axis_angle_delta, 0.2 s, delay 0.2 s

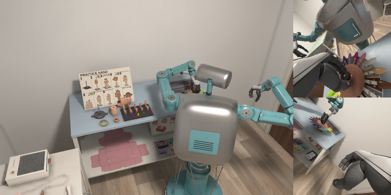R 399 -344 164, -1 0 -100, 86 51 -1, 40, tips 15 20 125, 24 75 125, 7 74 125. L 520 96 91, 0 1 -100, 73 68 1, 31, tips 17 -23 125, 24 -68 125, 6 -69 125. Base. Camera -1191 83 1221, 79 20 -58, 23 -97 -2

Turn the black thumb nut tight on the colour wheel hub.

right position: 0.0 0.0 0.0; thumb: 0.0 0.0 0.0; index: 0.0 0.0 0.1; middle: 0.0 0.0 0.0
left position: 0.1 0.1 0.0; rotation: -0.01 0.00 1.00 48.4; gripper: 3.0; thumb: -0.1 -0.1 0.0; index: 0.0 -0.1 0.0; middle: 0.0 0.1 0.0
base: 0.0 0.0 0.0
